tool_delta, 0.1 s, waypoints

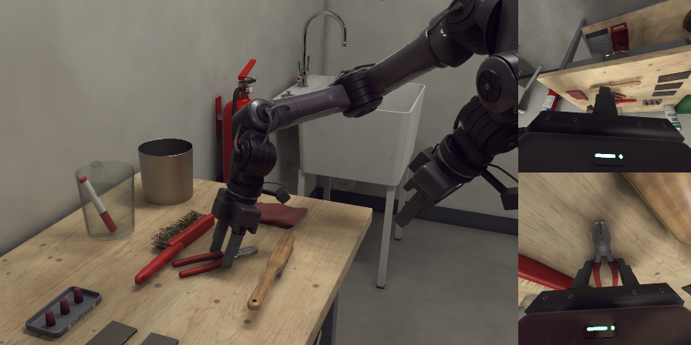R -71 565 956, -31 94 -15, 45 0 -89, 48. L 226 386 768, -39 85 36, -67 0 -74, 0. Camera 582, 0 38 93, 100 -1 0

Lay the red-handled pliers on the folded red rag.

R500500500499500500460 L500501500500500500501
